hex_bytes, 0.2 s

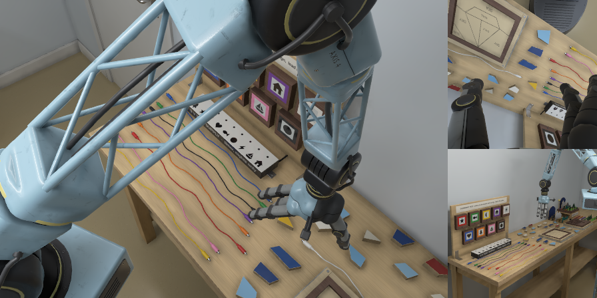R 196 898 444, 0 100 0, -91 0 42, 152, tips 0 -93 176, 30 125 157, 0 90 178, -30 125 157. Base. Camera 1156, 0 80 60, 100 0 0

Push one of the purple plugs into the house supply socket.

7F580C7FE8008008000008008008008008008008008008008008008008A88058D1
